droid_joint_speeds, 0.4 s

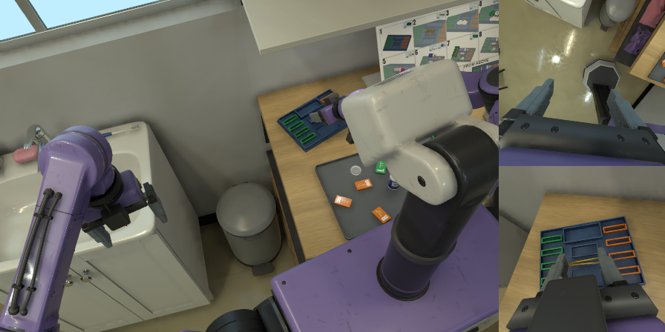R joints 91 45 61 90 -129 -37 81, 669 -222 863, 69 12 -71, 16 -99 0, 54. L joints 159 80 60 120 9 -158 -67, 340 341 1204, 0 0 -100, 0 -100 0, 94. Torso joints 768. Base. Camera -71 197 1827, 56 -12 -82, -39 -91 -14

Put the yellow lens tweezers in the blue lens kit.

[-0.04, -0.04, 0.00, -0.05, -0.03, 0.02, 0.02, 0.45, -0.01, 0.00, 0.00, -0.01, -0.01, 0.00, -0.01, 0.00, 0.000, 0.000, 0.000, 0.000]
